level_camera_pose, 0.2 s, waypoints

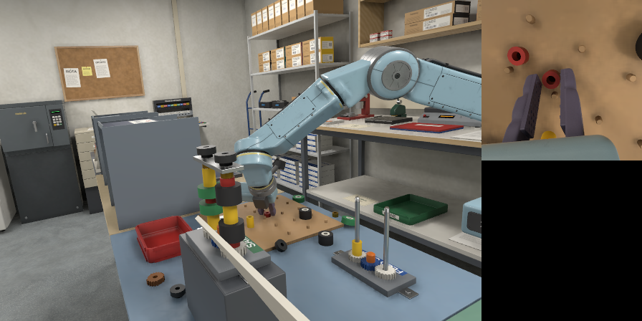R 55 318 796, 20 87 45, 92 0 -40, 22. Camera 344, -2 22 98, 100 8 0
R514579449520587545592500460022

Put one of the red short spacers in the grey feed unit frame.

R514580449519587546592501460000
